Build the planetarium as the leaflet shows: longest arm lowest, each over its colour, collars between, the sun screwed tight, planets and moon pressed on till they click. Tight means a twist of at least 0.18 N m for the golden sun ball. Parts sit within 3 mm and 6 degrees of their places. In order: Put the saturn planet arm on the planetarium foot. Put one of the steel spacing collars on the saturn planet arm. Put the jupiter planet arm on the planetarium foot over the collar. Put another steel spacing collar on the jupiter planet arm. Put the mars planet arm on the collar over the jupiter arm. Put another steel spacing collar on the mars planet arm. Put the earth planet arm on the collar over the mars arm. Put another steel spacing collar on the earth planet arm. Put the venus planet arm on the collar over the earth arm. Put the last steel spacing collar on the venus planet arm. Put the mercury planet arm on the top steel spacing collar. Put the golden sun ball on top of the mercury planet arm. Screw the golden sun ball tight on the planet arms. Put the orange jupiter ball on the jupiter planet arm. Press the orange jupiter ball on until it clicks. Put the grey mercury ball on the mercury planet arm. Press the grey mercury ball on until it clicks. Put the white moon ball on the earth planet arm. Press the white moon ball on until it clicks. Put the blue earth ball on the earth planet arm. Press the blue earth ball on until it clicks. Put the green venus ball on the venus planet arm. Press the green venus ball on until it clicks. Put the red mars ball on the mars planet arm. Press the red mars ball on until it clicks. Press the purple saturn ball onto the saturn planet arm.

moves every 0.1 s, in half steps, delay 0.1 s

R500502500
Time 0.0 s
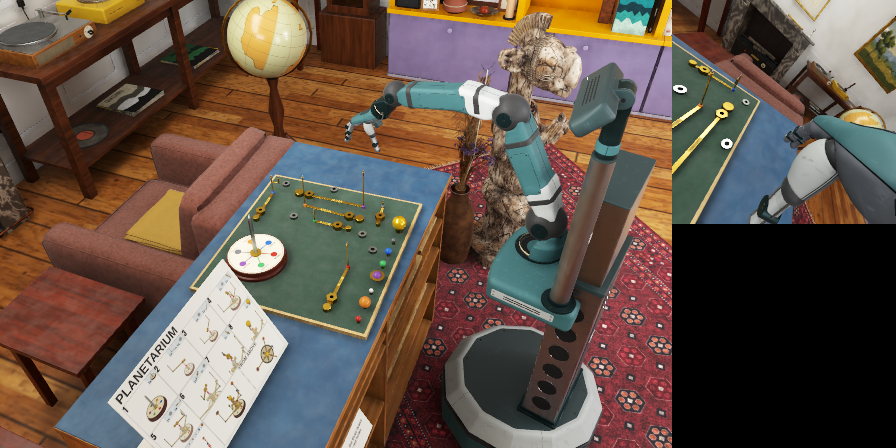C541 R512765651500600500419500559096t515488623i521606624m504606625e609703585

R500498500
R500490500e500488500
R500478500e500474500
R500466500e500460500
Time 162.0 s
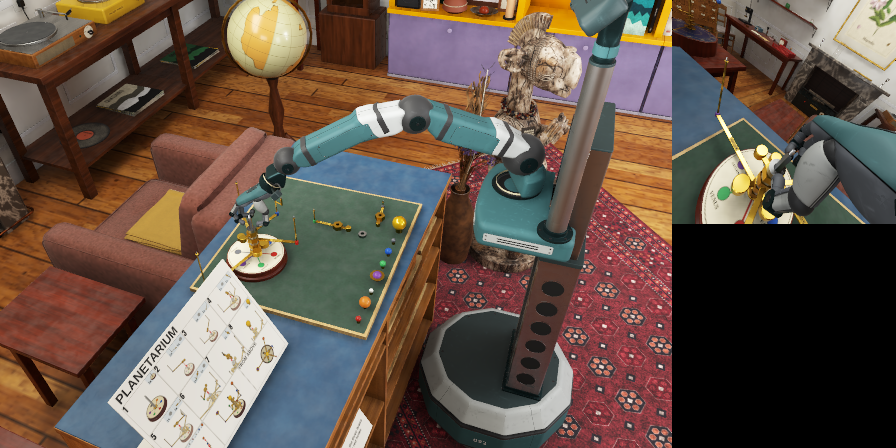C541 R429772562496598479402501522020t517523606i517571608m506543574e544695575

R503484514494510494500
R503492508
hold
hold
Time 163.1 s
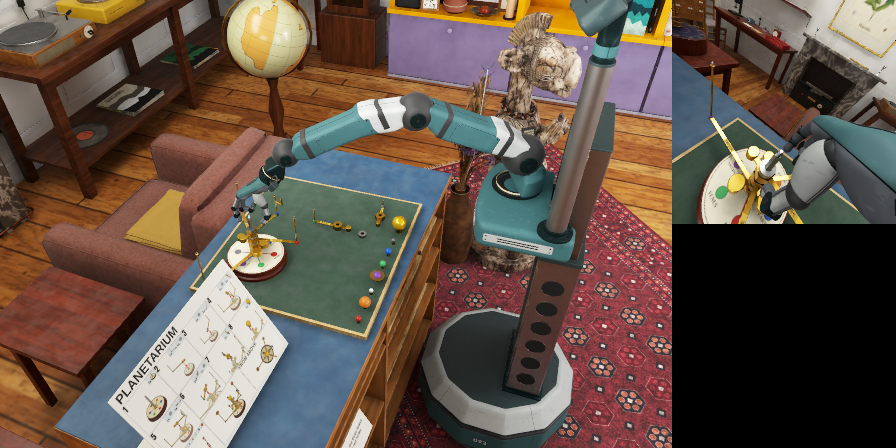C541 R430769564499597476404506527052t518502624i515596625m506543574e545694576

Rt497492499i500506499
Rt497496499i500504499
hold
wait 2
R503488512500504500500t500516502i500489502
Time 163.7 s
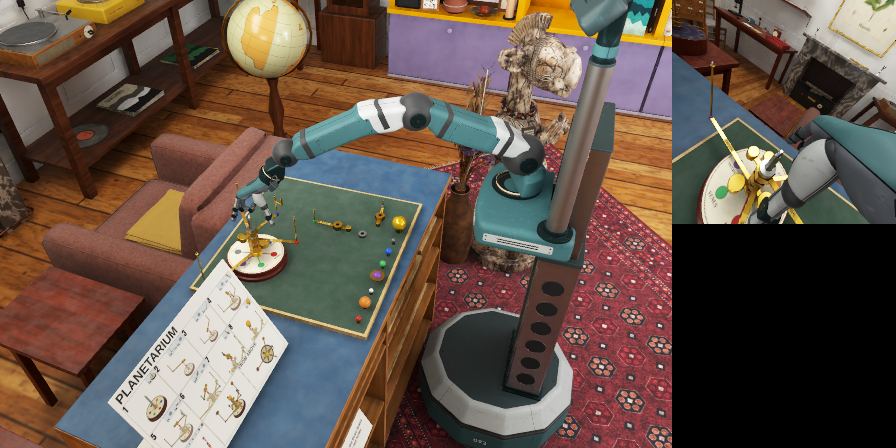C541 R430769564499597476404506527072t515488623i515606624m506543574e545694576

R506472527498506498500
R515448549495514490500t500515501i500488501
R523432564491524479500t500509500i500489500
R539428575486534469500t500509500i500489500
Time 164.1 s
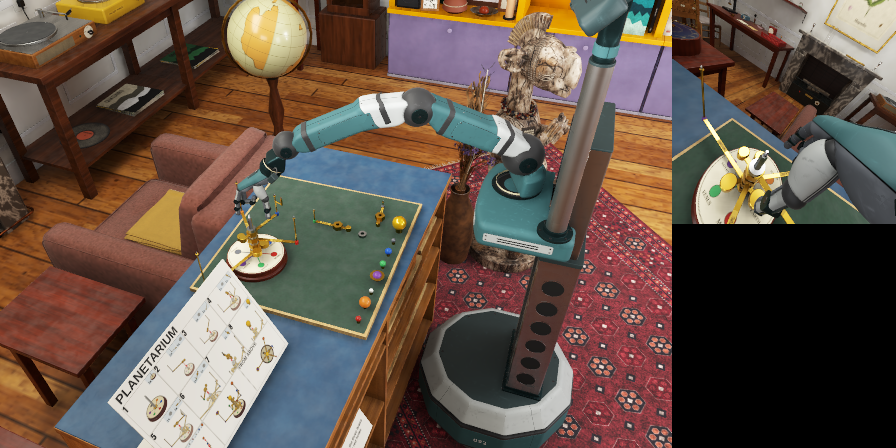C541 R432763569500597474406509532051t515503625i515594626m506543574e546691578

R557434576483544459500t500511500i500489500
R581458572479556450500t500510500i500489500
R600484561480564446500t500508500i500490500
R609514546482570447500t500501499i500497499m500500499
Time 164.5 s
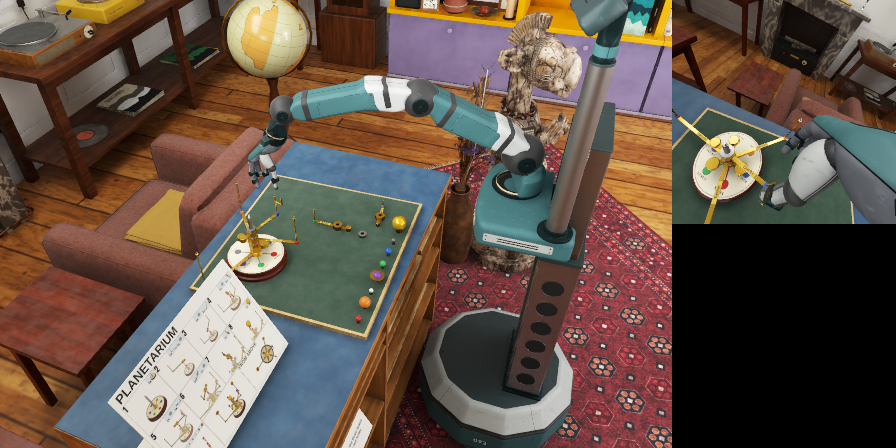C541 R446750584516589458431541559031t515515625i515579626m506543575e549686586

R608536536486574447500t500501500i500497500m500501500
R598554525492578445500i500497500
R591564521498578446500t500504499i500493499m500500498
R581572514504576446500t500502500i500498500m500499500
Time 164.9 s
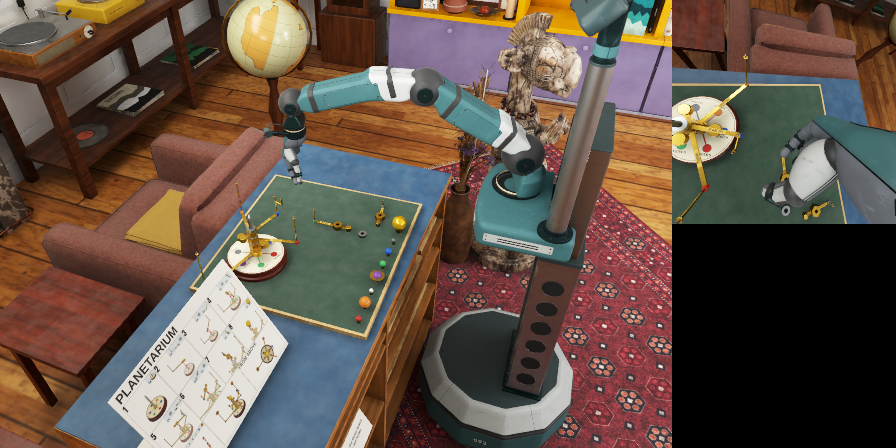C541 R467757590519578440488562577027t515517625i515574625m506544574e551684589

R573576511512576447500i500501500
R564580507518574445500m500500501
R556580506524572446500
R548580503530566446500i500501500
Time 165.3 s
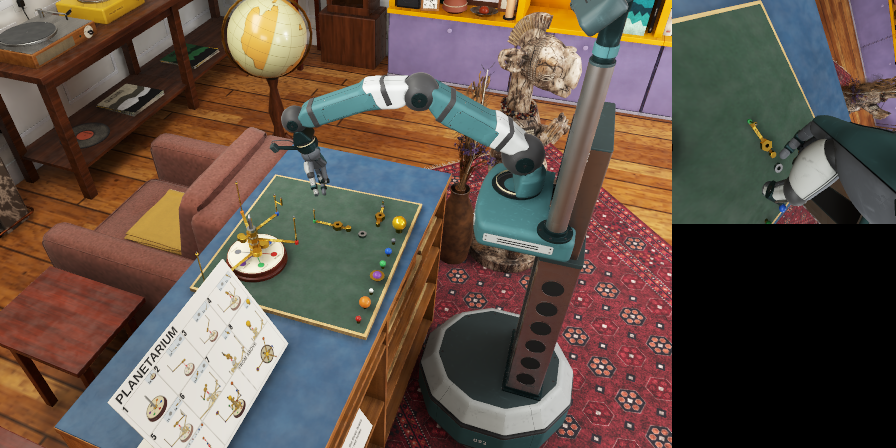C541 R480769593515577437544552574024t515519625i515573625m506543574e548690591

R540578503534558450500
R528572502531546456500
R520560501527536466500
R512546501520522477500
